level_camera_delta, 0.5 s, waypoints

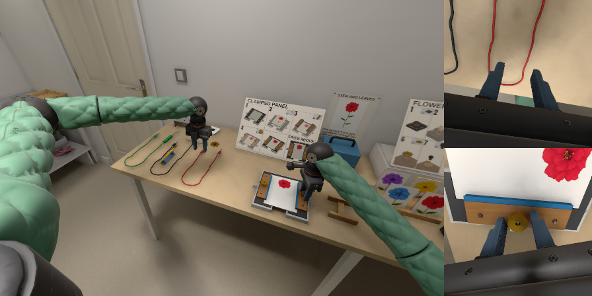R 344 612 526, 0 100 0, 6 0 100, 36. L -105 522 725, 0 100 0, 92 0 -38, 41. Base. Head 25 35. Camera 659, 0 58 81, 100 0 0

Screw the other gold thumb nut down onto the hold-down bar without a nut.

R500500500500365500500 L500500500499500500500 B499499499 E498500
